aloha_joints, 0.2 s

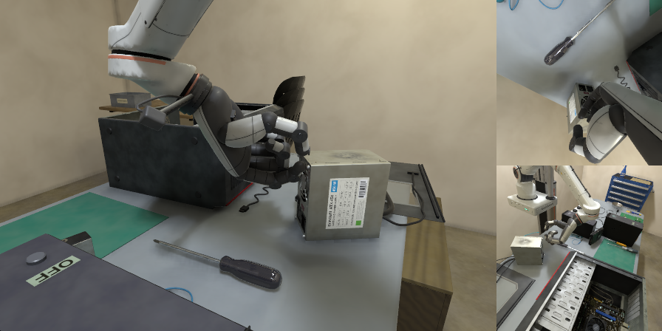R joints -73 56 65 -79 112 -50, 392 454 170, 39 -92 -10, 38 26 -89, 5, tips 24 47 155, 25 86 157, 9 62 105, -14 57 93, -30 56 84. Torso joints 491. Camera -50 318 314, 82 46 -33, 49 -87 -1
[-1.276, 0.980, 1.127, -1.384, 1.946, -0.865, 0.04, 0.024, 0.047, 0.155, 0.025, 0.086, 0.157, 0.009, 0.062, 0.105, -0.014, 0.057, 0.093, -0.030, 0.056, 0.084, 0.491]

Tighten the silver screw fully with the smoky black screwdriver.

[-1.292, 0.872, 1.266, -1.347, 1.828, -0.561, 0.04, 0.024, 0.047, 0.155, 0.026, 0.086, 0.157, 0.009, 0.062, 0.105, -0.014, 0.057, 0.093, -0.030, 0.056, 0.085, 0.491]
